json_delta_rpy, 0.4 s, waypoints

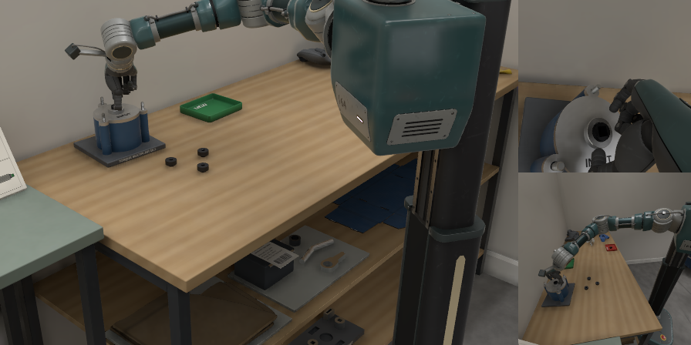R 444 -647 112, 1 1 -100, -3 -100 -1, 33, tips 15 15 108, 15 82 108, 6 44 74, -10 40 64, -22 39 58. Base. Camera 514 959 731, -23 -86 -45, -97 26 1

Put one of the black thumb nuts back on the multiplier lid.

{"arm": {"position": {"x": 0.0, "y": 0.9, "z": 32.5}, "rotation": {"roll": 0.0, "pitch": -0.1, "yaw": 0.0}, "grip": 0.33, "thumb": {"thumb_x": -0.1, "thumb_y": 0.1, "thumb_z": 0.0}, "index": {"index_x": 0.0, "index_y": -2.7, "index_z": 0.5}, "middle": {"middle_x": 0.0, "middle_y": 0.1, "middle_z": 0.4}, "ring": {"ring_x": 0.0, "ring_y": -0.1, "ring_z": 1.2}, "little": {"little_x": 0.4, "little_y": -0.2, "little_z": 0.6}}, "base": {"forward": 0.1, "left": 0.0, "turn_left": 0.0}}
